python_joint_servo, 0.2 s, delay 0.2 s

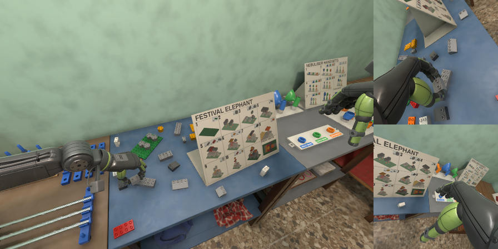R joints 91 67 -55 114 -102 96 -138, 451 -308 356, -1 0 -100, 100 1 -1, 96, tips 15 -12 123, 21 106 124, 4 106 125, -13 107 122, -28 104 102. L joints 60 83 -80 128 73 -40 2, 369 255 83, 1 0 -100, -71 71 0, 27, tips 15 -26 124, 23 -67 125, 6 -68 125, -10 -43 55, -22 -42 51. Torso joints 400. Base. Camera 105 14 598, 75 13 -65, 17 -99 0
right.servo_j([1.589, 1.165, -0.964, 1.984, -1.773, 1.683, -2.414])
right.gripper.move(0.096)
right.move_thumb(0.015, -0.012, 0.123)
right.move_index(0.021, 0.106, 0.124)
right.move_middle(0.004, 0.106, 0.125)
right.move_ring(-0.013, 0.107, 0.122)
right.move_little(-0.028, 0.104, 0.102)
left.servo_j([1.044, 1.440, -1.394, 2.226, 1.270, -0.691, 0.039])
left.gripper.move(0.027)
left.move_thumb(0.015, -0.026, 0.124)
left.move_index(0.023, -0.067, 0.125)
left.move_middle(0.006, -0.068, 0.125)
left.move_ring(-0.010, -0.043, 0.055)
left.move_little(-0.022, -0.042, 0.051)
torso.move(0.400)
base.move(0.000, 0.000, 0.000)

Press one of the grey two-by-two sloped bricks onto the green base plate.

left.servo_j([1.024, 1.439, -1.360, 2.249, 1.000, -0.763, 0.500])
left.gripper.move(0.012)
left.move_thumb(0.016, -0.039, 0.121)
left.move_index(0.023, -0.061, 0.124)
left.move_middle(0.006, -0.062, 0.123)
left.move_ring(-0.010, -0.044, 0.055)
